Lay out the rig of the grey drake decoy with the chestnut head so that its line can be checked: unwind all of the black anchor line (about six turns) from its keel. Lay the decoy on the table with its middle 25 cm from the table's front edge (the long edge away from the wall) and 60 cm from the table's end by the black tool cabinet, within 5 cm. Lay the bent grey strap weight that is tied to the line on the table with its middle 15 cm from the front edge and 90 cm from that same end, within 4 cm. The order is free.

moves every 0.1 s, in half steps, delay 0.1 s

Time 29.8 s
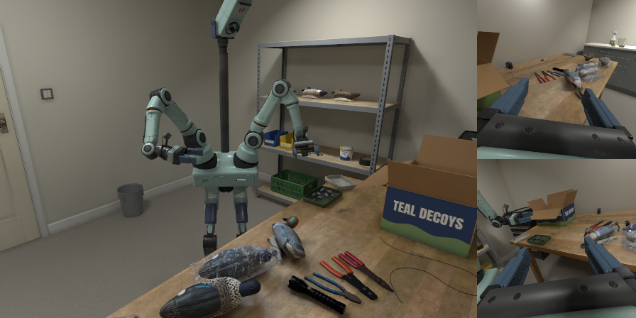C518 R455601571599507485484503401094e401542632 L581605594493507400401515508094e556533663

hold
R508502496501502503500 L502502494502500501500
R520506489504506505500 L503506485505502506500
R535510480507510512500 L504510473509504511500
R550514473510514517500 L504516462512506515500
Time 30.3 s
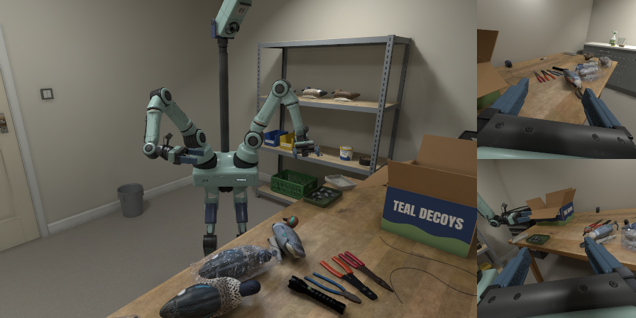C518 R457601570598509483482504402094e401542632 L582606593492508401401513509094e556533662

R565518464513518521500 L502520451515506520500
R577522458515522525496 L503524442518506524500
R585526454515524527500 L499526434521506526500
R589528451517526528495 L498528431523506527500
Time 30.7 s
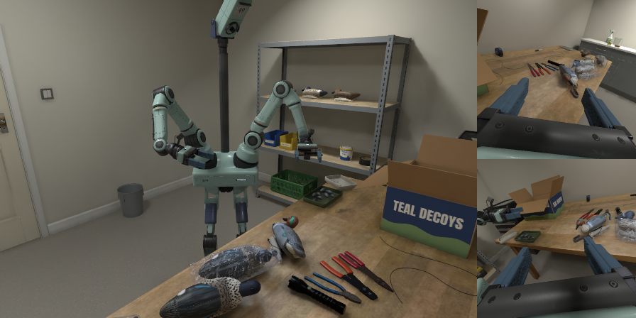C518 R469604564594523474471508405090e404540633 L582609584487516402401499513094e558534661

R593528452519528530500 L494530431524506528500
R593528452519528530500 L493530432524506528500
R592530454519530530500 L490530433523506530500
R592532456517530528494 L488530432523504530497
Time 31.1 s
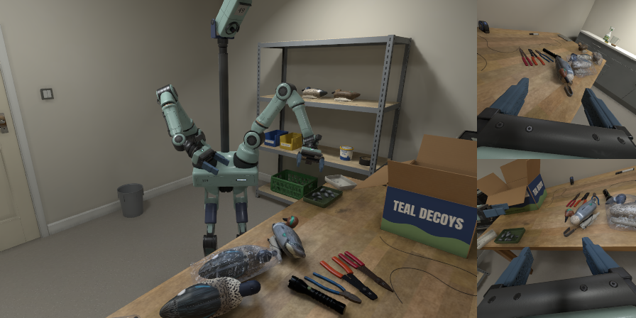C518 R485609555583542463455512412087e410539631 L581615572479527406403480516094e562537658

R593534459514532529500 L485530429523504530500
R592538464514532526500 L483532428526504530500
R591542465510534524496 L482532427526504530500
R591546465509536523500e614512464 L480534426527504531500
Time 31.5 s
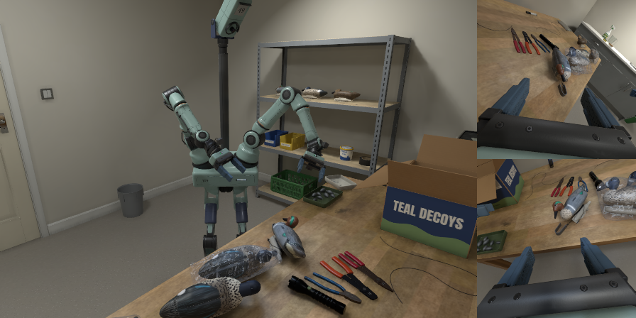C518 R501616548567558454437511423077e419540624 L579620559470535411409460515091e568542653

R592552468507536522496e625516466 L478536422528502534500
R591556472504536519500e626526467 L475538420528502534500
R585564475502536516496e612542463 L470538417528502534496
R578572478495534511500e602556460 L466540414528502534500
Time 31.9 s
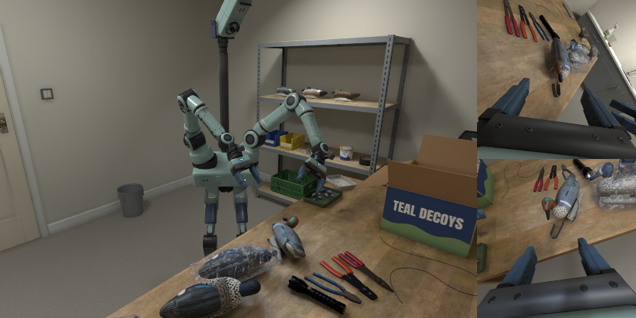C518 R517625543548568444421505438069e439543617 L575626545461542418420441508091e573550645

R567584480488530504500 L463542412526502532500
R556596482481524497500 L460544410525500531500
R545596480476516489497 L457544413523500527500
R533586476477510487500 L457542420520500521500
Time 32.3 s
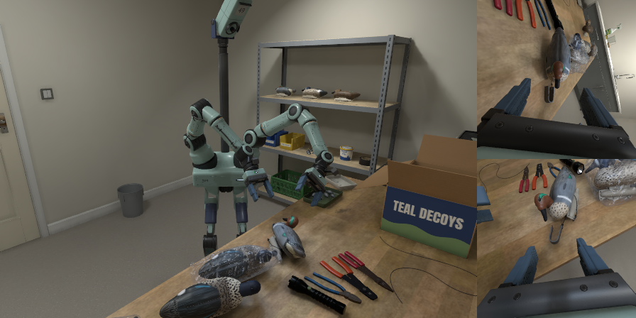C518 R528640540535564432412499453066e455554610 L568634530451546426433426499087e575562632

R524568475482506488500 L463536434513500513500
R518550476488502492500 L467528449507500507500
R513532480493500496500 L479520467504500505500
hold
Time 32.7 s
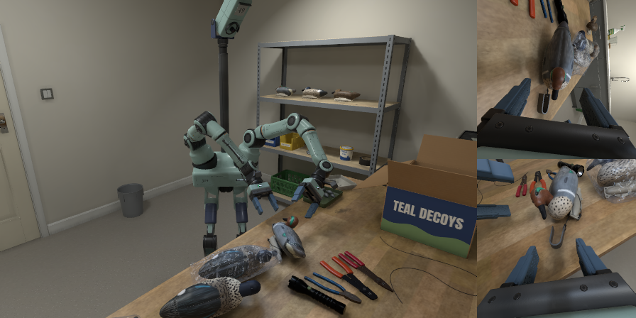C518 R533652536537555425410500456066e460568602 L562640519446547430439421493087e573572621

R502506497 L496504495
L500500500
hold
hold
R507506490500504500500 L492506487
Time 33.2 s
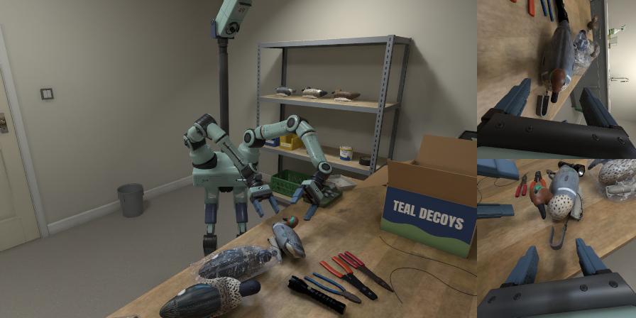C518 R533653535537554424410500456066e461571601 L561641517446547430440420493087e572574619

R512514479500510500500 L481514475
R520524467500514500500 L468524459
R524530458500516500494 L462532450500502500490
R523534452500512500500 L458534448
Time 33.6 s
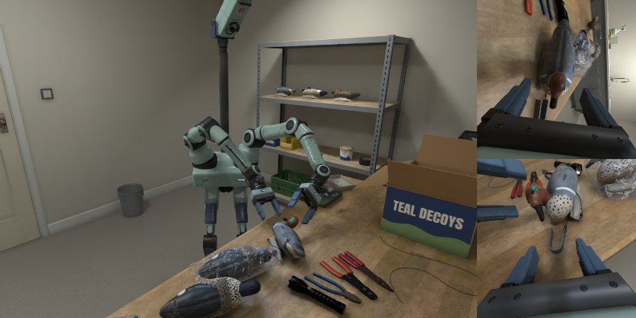C518 R536656531533554422408500461062e464574601 L557643512446547430440420493087e571577616

R521534451498508499497 L458534448500500500485
R516528458 L464528456
R512520467 L474522468
R506512480 L486512481
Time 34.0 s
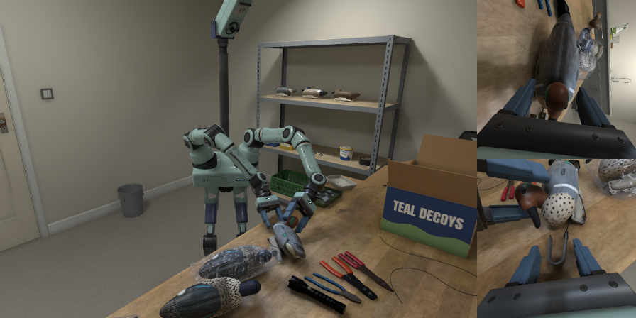C518 R539661523529553421406500465057e470584600 L550649504445547431440420493072e566586609

hold
hold
R500500500500500500460 L500500500500500500460
R499500502500500500460 L500500500500500500460
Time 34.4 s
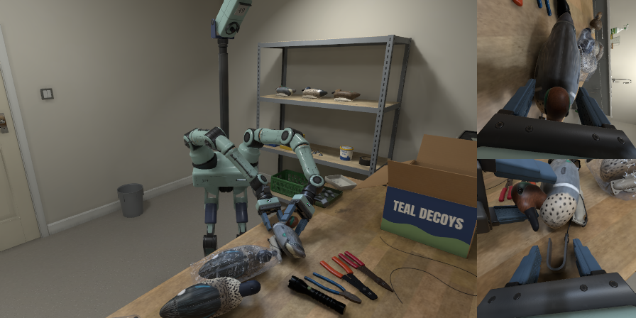C518 R540662521529553421406500466056e472586600 L549650502446547431440420493072e564588608

R500500500500500500460 L500500500500500500460
R500500500500500500490 L500502500500500500461
R500500500500500500490
R500500500500500500490
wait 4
R499500502 L500504500500500507500
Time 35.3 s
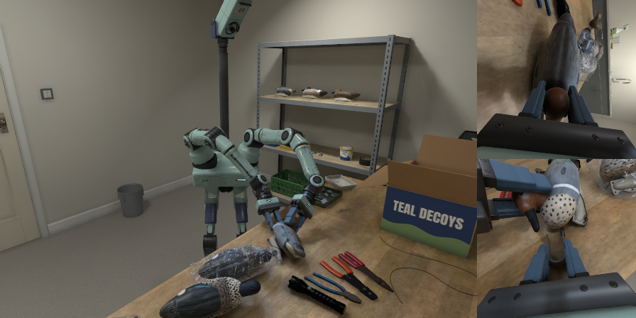C518 R540662521529553421406500466030e471586600 L549650502446547430440420493039e564588608

R499500504 L502506501500498517500
R498498506 L503506502501494527500
R498498506502500501500 L508506503502492536500
R497494508 L512502503500492539500
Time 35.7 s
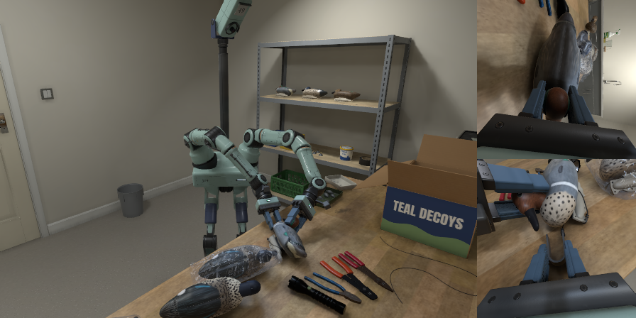C518 R540662522529553421406500465030e471586600 L550650502443541429449415492039e566591608

R497488508502498501500 L515496503500492539500
R497474508 L513480502500494529500
R498458506499496502500 L513460502500496522500
R496436507501494503500 L515428510500500517500
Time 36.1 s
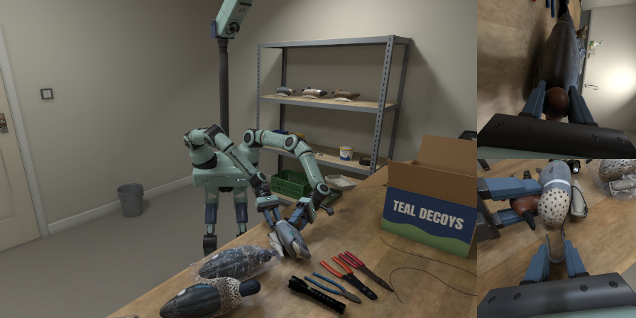C518 R539660523530554421406500465030e470583600 L552649503439529427467406490039e569597609

R494420508502492504500e483432518 L520408521502502518500
R494408515505488506500 L522386535502506516500
R496404524507486507500 L521382543502508511500
R498406535506484509500 L518384551502510508500
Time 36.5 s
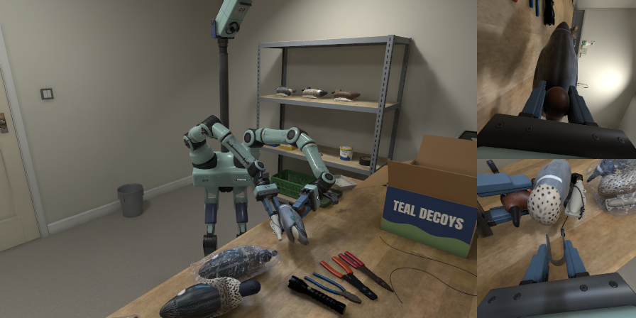C518 R538646525532556424409498459030e467573603 L556634507435524428476404489039e571589612

R497410544506482509500 L518394556499510504500
R493428546506482509500 L521412558498510503500
R485448540506484509500 L527430560497510501500
R471468531503484509500 L539442570497514498500
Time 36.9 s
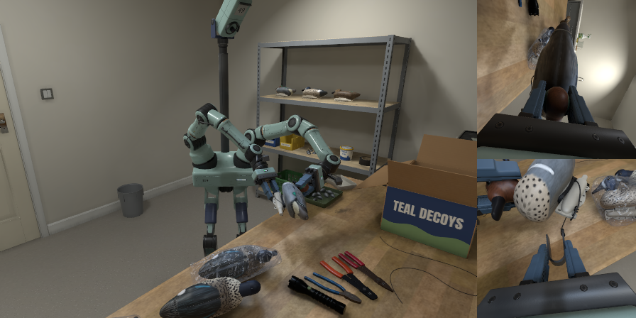C518 R537631532537561430413495450030e462559608 L559616517431523432477403490039e573575620

R462478525503482509500 L548446583497516498500
R457482517502480511500 L550450601499522497500
R459484514500478510500 L543454614501526498500
R470480509499476509500 L532458623503532499500
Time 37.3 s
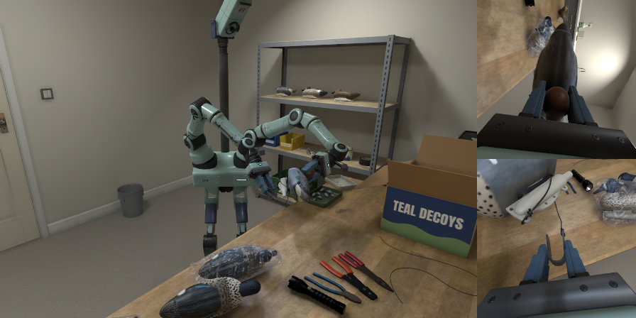C518 R531627537541564435420491441030e454552611 L567607532424525439474404493039e576567627

R483476508497474508500 L520462627503536502500
R497470505497472505500 L503468620505538506500
R508464506493472503500 L494476609508538510500
R509454504493476500500 L490492593509532511500
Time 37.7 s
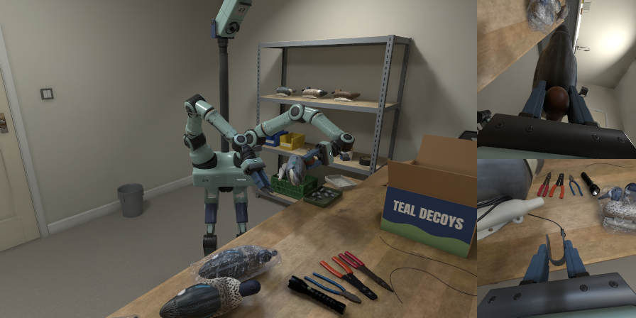C518 R528623538548565441431486429030e448549612 L570601553414526457474404496039e578562635

R508442503491480499500 L493512578510524510500
R505428503492486497500 L500534558510512507500
R502416504493490496500 L505552539511500502500
R503400507495496494500 L510568517512486501500
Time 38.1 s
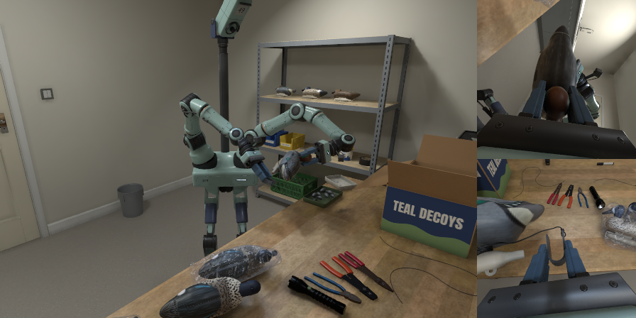C518 R530612538555562444439483422030e442548612 L569603566408524470477403493039e579561637

R504392512496500495500 L510574500513476502500
R503404517496502495500 L507562486511472502500
R502426518498502496500 L508544481507474504500e509506508
R499460512499502497500 L506522485e507506507
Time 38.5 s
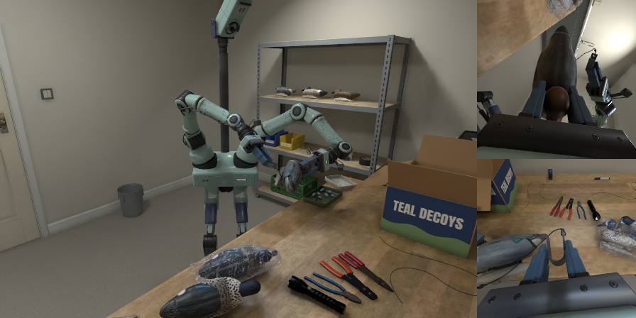C518 R530595541557559443439483423030e437545615 L571615566412526460479404483038e580562638

L503508492501492503500
L499500497
R500498500
hold
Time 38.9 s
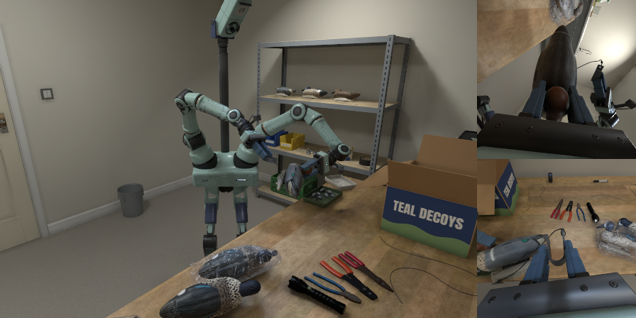C518 R530592542557559442438484423030e436543617 L571617564415526455480404481038e580562639

R499498502 L501498498499500504500
R495492504 L506500492499492504500
R490486508502502501500 L514502483498484506500
R485478512503506499500 L524500472497474508500
R483474515504508501500 L531498465495466511500
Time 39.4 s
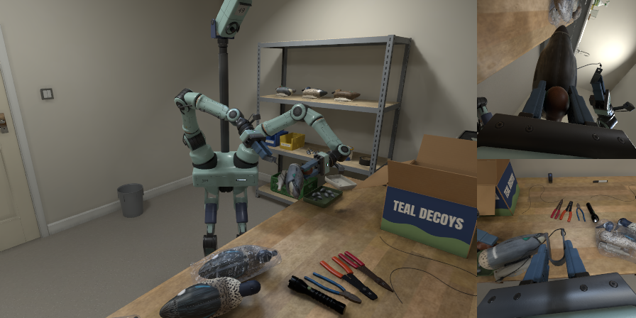C518 R529591542557559442438484423030e435543618 L572617563416525452483404480038e581562640

R484468516 L531500458494462513500
R489462519503506499500 L527502453494460513500
R497460522503506499500 L523502445492458512500
R505456528504506498500 L517504439491458513500
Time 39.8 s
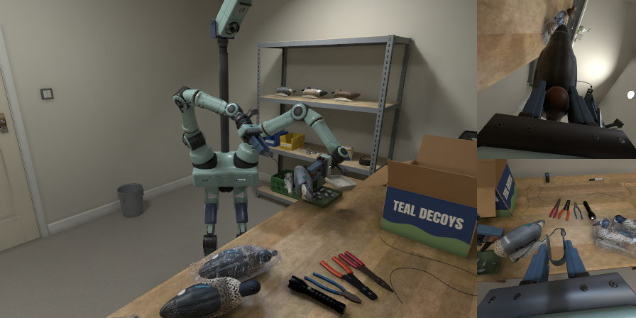C518 R527585545554560441435486425030e433540621 L577618556427518434493402480038e581562641

R520454535504504498500 L507504430489458512500
R531454543503504495500 L495504419487460513500
R550458551503502492500 L474498407485462512500
R564462555501500491500 L455492402482466512500
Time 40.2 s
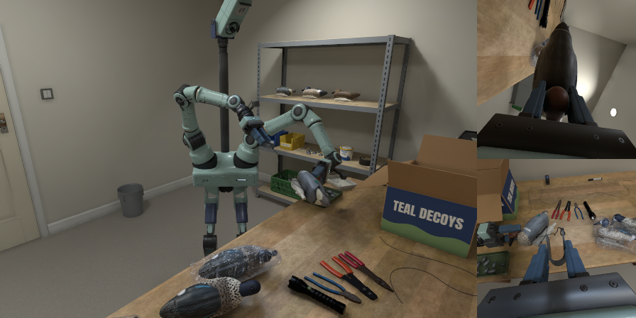C518 R529578551553561441433488427030e434538624 L579618544445510417504401486038e581563640

R575478553501498491500 L439482408482472509500
R577498547503498492500 L432472418481478507500
R561522542504500493500 L443458427484484506500
R545540538505500496500 L461440433488488507500
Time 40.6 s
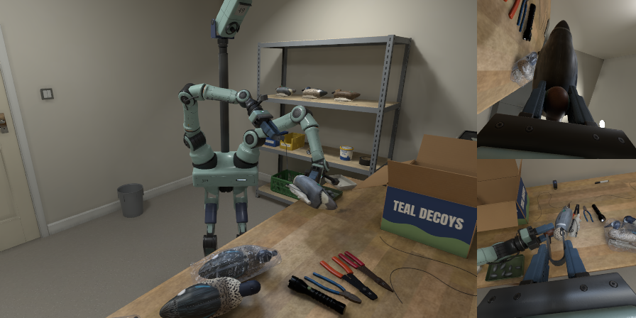C518 R541574560556559442432493427030e440538625 L571616528461498408511401497038e580565634

R526564532506500499500 L481422436490488508500
R518580524507502500500 L489408442491488506500
R506588509507502500500e519504496 L494406452492490504500
R497588498507504500500 L501410467
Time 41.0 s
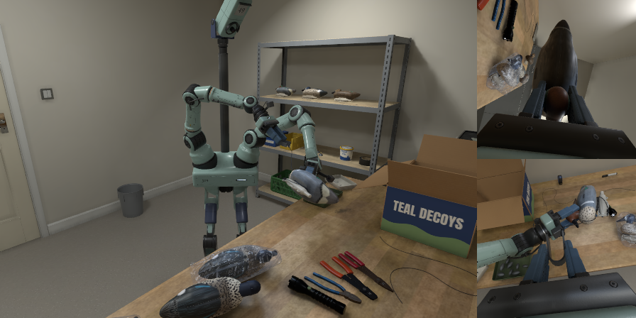C518 R547583565557560444432496427030e444538625 L566605516469492405515401503038e576564631

R476586482508504503500 L517416485
R459584472507506504500 L535422502
R447568464505508503500 L545436511
R448548467502508504500 L545456516
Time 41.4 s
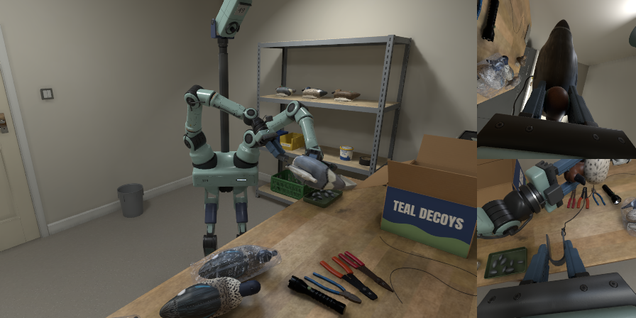C518 R545598563555563445430499429030e446540623 L568590512471491405516401505038e573559633

R462526477 L533478512498500499500
hold
hold
L500496500497500501500
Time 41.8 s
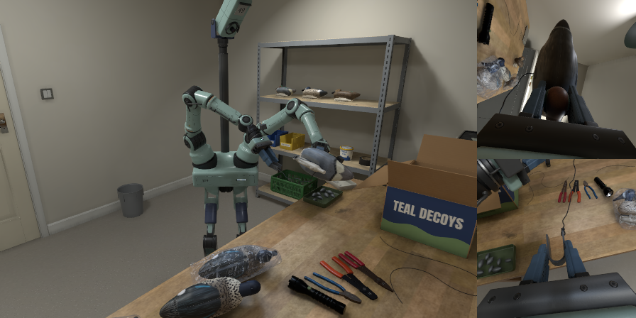C518 R538605559552565444428498431030e444540622 L574585515471491405515401505038e573557635

hold
R500498500
hold
hold
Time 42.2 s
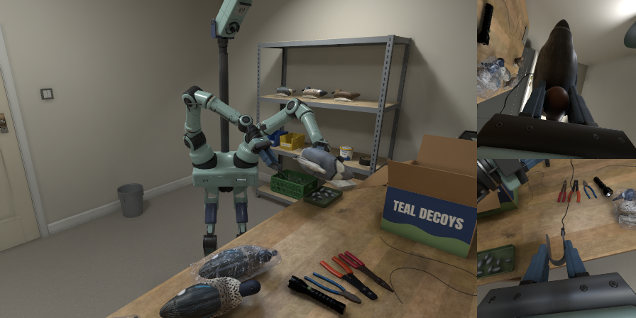C518 R538605559552565444428498431030e444540622 L574585515471491405515401505038e573556635

hold
hold
hold
hold
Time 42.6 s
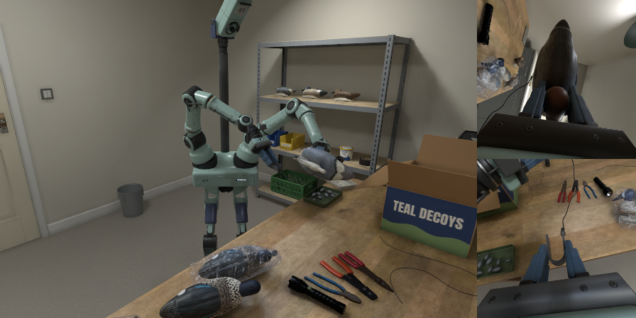C518 R538605559552565444428498431030e444540622 L574585514471491405515401505038e573557635

hold
hold
R478500485500502500500 L517496511497504498500
R454502469499506502500 L535496524495506497500
R423500446499510502500 L556500543495512494500
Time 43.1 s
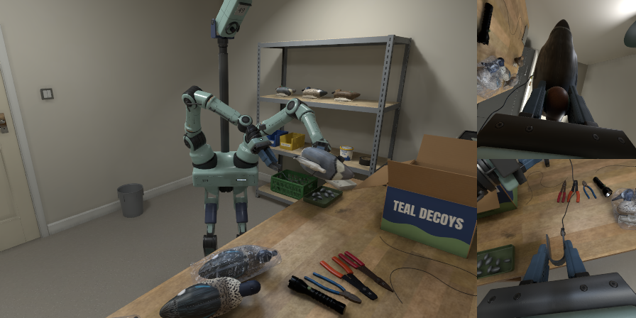C518 R536605557551565444427498432030e444540622 L575584515469490405514401505038e573557635

R408498433499514502500 L562502559495518489500
R400502415497516501500 L557498577496524485500
R404508406496516502500 L545494591498528482500
R416514399496516502500 L525488602498534482500
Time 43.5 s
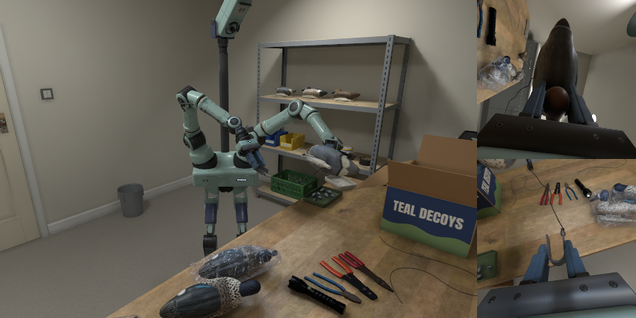C518 R521605545546564439422497438030e437540621 L585585526458491410508400506038e577558638

R430516400496514502500 L507484607499538480500
R448518402497514501500 L487482608498542482500
R464514408496512499500 L471484606497544483500
R480508416496510499500 L458488602496546488500
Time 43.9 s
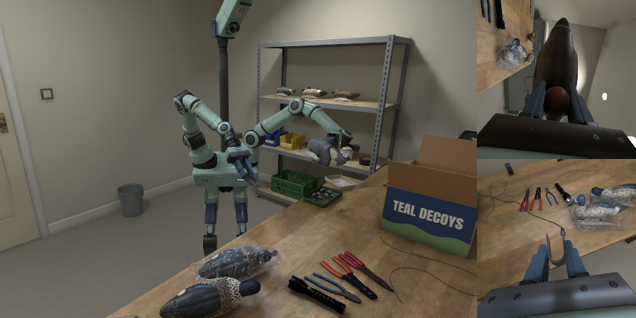C518 R509608527540564434417495445030e435544616 L586582545438498421497400505038e578556644

R494500423494508498500 L447494597495546489500
R509492434495508497500 L437498590496546495500
R520482441495506497500 L428504582497546498500
R526464450495506497500 L427516572500544500500
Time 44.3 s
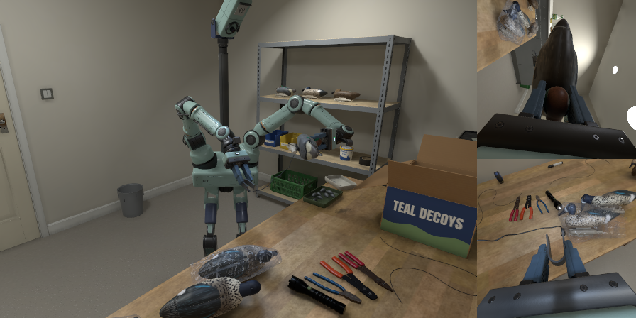C518 R508608514537562430414494449030e437551609 L577582561419502441492401508038e577553647

R525446459495506497500 L432534560504538498500
R522418471493506496500 L444556547509528497500
R514394483493506496500 L455576530516518494500
R506374499492504497500 L470592509520508492500
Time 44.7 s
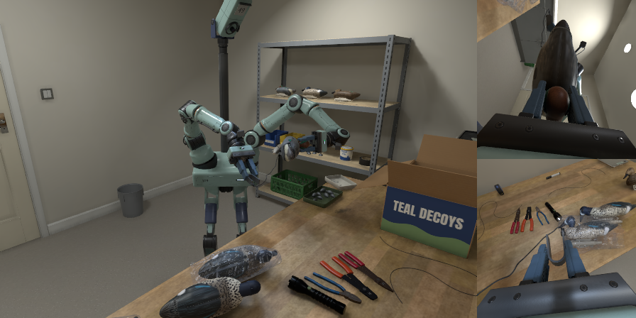C518 R513598507536559427412495453030e442556606 L566589571409506460491401505038e576552647

R501366513495504497500 L481598489524498490500
R498368525495504497500 L490594472523490491500
R496374534 L495584461521484495500
R494392534497502498500 L499566456514482500500
